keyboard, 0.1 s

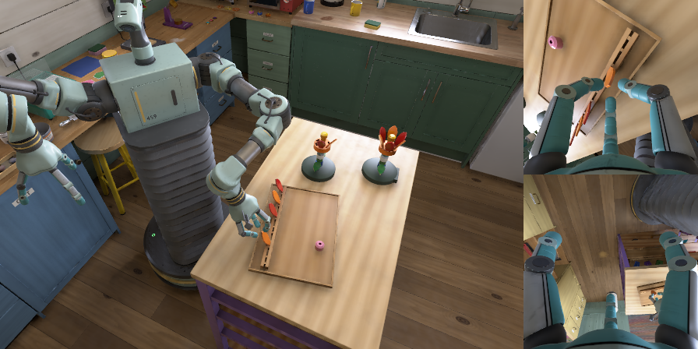R -528 645 562, 0 100 0, 87 0 49, 142, tips 0 -82 147, 71 41 147, -71 41 147. L -11 892 602, 41 91 -9, -64 22 -74, 26, tips 0 21 147, 18 -10 147, -19 -11 147. Base. Camera 991, 0 73 69, 100 0 0

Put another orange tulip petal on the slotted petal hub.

L> d2 f5 s1 x1
